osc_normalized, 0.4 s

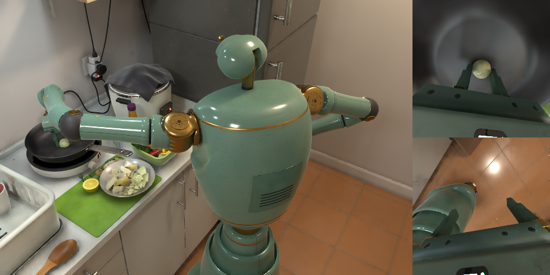R 182 -321 711, 0 0 -100, 0 -100 0, 110. L 484 577 937, 0 0 -100, -10 -100 0, 39. Base. Camera -798 551 1869, 71 -33 -61, -41 -91 1

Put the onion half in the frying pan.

[0.000, 0.000, 0.000, 0.000, 0.000, 0.000, -1.00, -0.004, 0.002, 0.006, 0.000, 0.000, 0.000, 0.17, 0.000, 0.000, 0.000]
